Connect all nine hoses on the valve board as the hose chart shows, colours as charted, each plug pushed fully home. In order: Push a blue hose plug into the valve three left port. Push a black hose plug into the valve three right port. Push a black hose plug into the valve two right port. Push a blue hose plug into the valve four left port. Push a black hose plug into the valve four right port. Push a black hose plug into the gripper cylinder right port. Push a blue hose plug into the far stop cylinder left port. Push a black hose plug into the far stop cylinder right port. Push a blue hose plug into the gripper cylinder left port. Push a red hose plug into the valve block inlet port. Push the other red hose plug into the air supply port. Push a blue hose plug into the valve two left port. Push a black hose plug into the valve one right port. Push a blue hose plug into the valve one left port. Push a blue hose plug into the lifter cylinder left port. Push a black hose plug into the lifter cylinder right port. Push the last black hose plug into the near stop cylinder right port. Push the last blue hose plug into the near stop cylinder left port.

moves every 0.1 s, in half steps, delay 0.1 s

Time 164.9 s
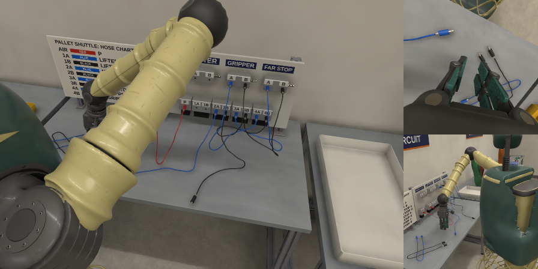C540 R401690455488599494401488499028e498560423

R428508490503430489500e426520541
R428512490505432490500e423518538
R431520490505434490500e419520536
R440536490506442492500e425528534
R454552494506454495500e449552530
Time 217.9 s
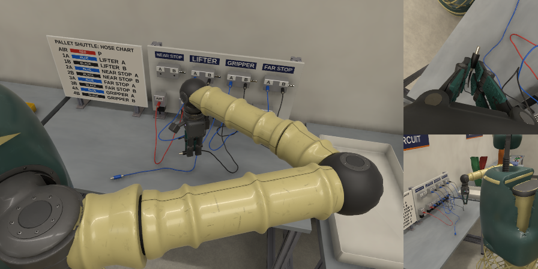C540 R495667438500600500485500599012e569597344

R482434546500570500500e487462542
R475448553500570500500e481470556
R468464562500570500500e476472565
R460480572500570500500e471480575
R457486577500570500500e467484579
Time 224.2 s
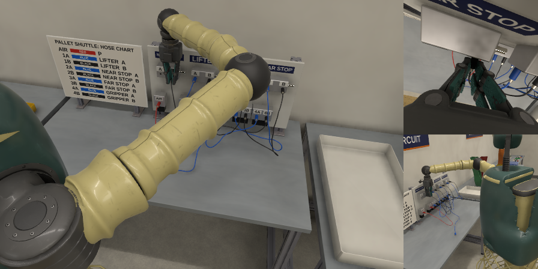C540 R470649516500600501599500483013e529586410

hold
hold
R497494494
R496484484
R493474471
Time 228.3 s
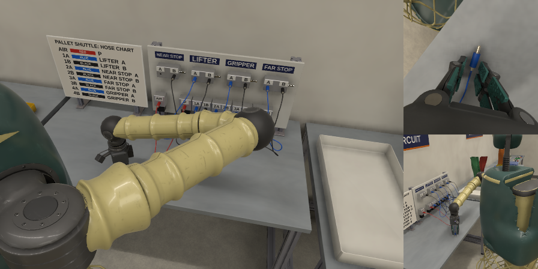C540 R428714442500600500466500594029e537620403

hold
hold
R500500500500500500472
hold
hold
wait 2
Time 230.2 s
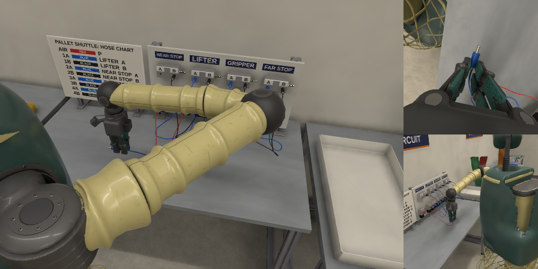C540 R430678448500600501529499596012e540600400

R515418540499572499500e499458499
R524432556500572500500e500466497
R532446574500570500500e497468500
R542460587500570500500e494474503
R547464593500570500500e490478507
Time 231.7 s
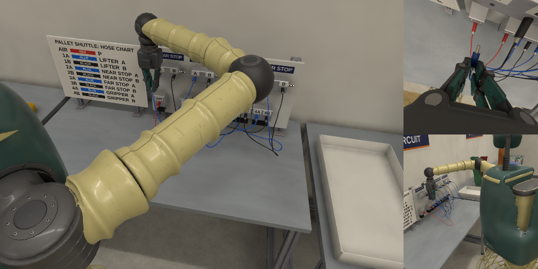C540 R453648504500600499598500482012e529587410

R504500529
hold
R499500501
hold
hold
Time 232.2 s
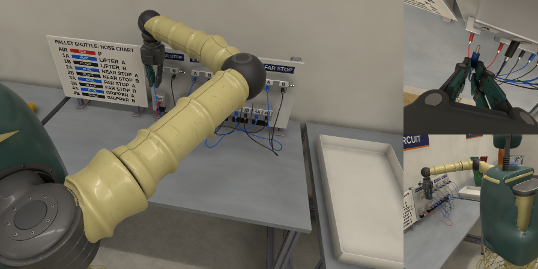C540 R454648509500600500599500483012e527587412

hold
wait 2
R500500508
R501500518
R500500521
R500500521
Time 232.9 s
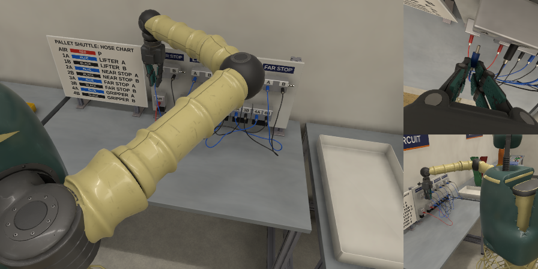C540 R454649512500600500599500483012e525587414

R502498517e491508508
R504498516
R502500514
R501500513
hold
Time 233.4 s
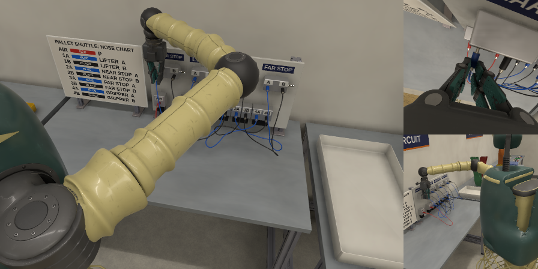C540 R455648516500600500599500483012e522588416

hold
R500500503
hold
hold
hold
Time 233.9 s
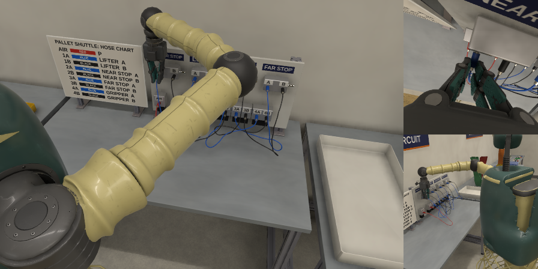C540 R455648517500600500598500483012e522588416

R501500507
R504500516
R503502521
R503502521
R501502516
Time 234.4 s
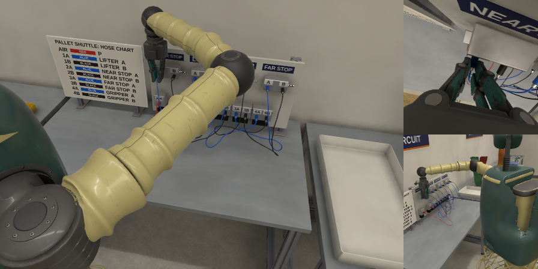C540 R455648519500600499599500483013e520588417

R502502514
R500502506
R500502497
Re509506495
hold
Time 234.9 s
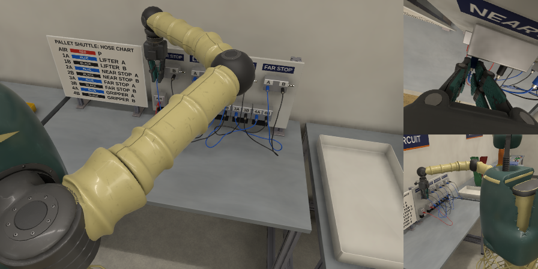C540 R455649519500600500599500483012e521588417

R499500499
hold
R500500497500500500515
hold
hold
hold
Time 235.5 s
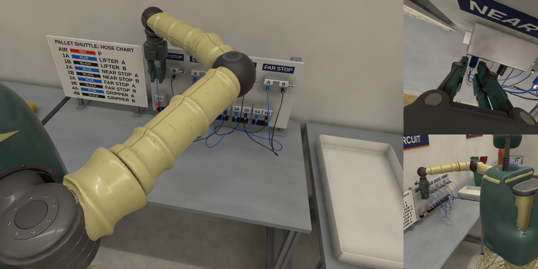C540 R456649518500600500599500483028e521588416

R499498499
R496488487
R494476476
R493466460
R491460446e530476470
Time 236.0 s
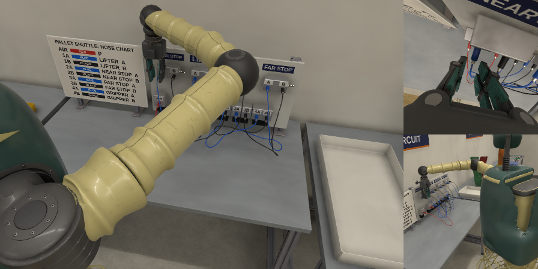C540 R455644513500600500599500483028e524585414

R486454431e534478466
R485450421e536472462
R483444413e537464455
R483442407e535462455
R484442409e532466457
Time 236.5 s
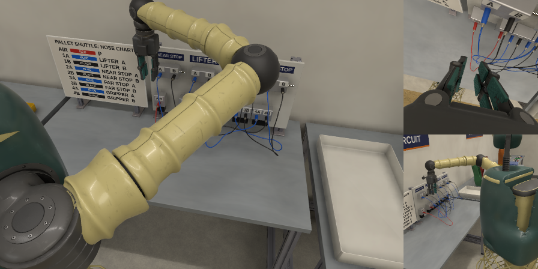C540 R451630491501600501599500483028e534576403

R485448416e527470462
R486462437e520480471
R490476460
R497488481
R499496496
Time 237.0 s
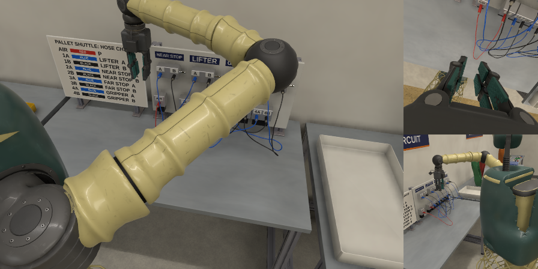C540 R448621477501600501599500483028e538570396

hold
hold
hold
hold
hold
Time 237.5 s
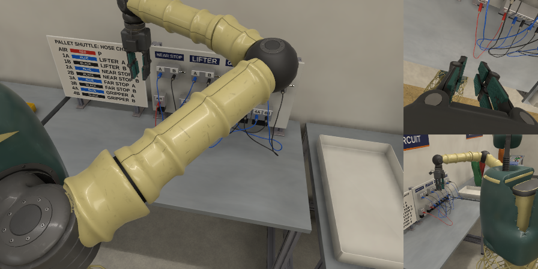C540 R448621477500600500599500483028e538570396

hold
hold
hold
hold
hold
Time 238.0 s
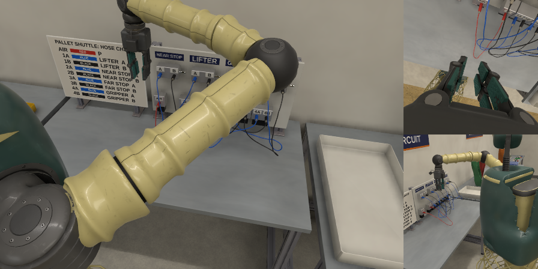C540 R448621477500600500599500483028e538570396

done
